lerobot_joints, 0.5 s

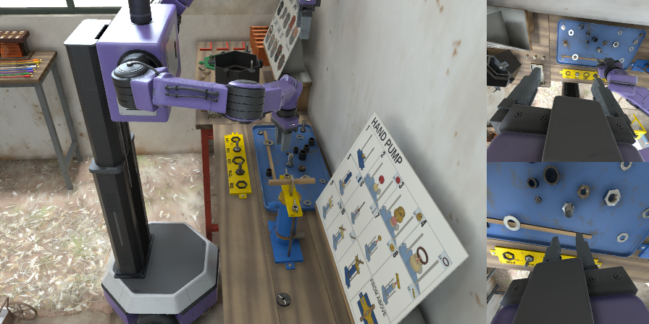R joints 94 21 68 92 -63 -82 67, 487 -44 105, -1 0 -100, 44 -90 0, 30. L joints 143 20 44 76 -5 -105 67, 543 151 434, 0 0 -100, 0 -100 0, 94. Torso joints 810. Base. Camera 338 -1198 931, 1 79 -62, 100 0 2
{"right_j1.pos": 93.8, "right_j2.pos": 21.3, "right_j3.pos": 67.6, "right_j4.pos": 91.9, "right_j5.pos": -63.0, "right_j6.pos": -82.1, "right_j7.pos": 66.8, "right_grip.pos": 32, "left_j1.pos": 143.3, "left_j2.pos": 19.6, "left_j3.pos": 44.4, "left_j4.pos": 76.4, "left_j5.pos": -4.6, "left_j6.pos": -105.2, "left_j7.pos": 67.4, "left_grip.pos": 100, "t1.pos": 810.3, "forward.pos": 0.0, "left.pos": 0.0, "turn_left.pos": 0.0}

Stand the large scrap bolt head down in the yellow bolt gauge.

{"right_j1.pos": 90.0, "right_j2.pos": 15.3, "right_j3.pos": 67.1, "right_j4.pos": 78.8, "right_j5.pos": -62.8, "right_j6.pos": -79.9, "right_j7.pos": 65.0, "right_grip.pos": 32, "left_j1.pos": 143.3, "left_j2.pos": 19.6, "left_j3.pos": 44.4, "left_j4.pos": 76.4, "left_j5.pos": -4.5, "left_j6.pos": -105.2, "left_j7.pos": 67.4, "left_grip.pos": 100, "t1.pos": 810.1, "forward.pos": 0.1, "left.pos": 0.0, "turn_left.pos": 0.0}
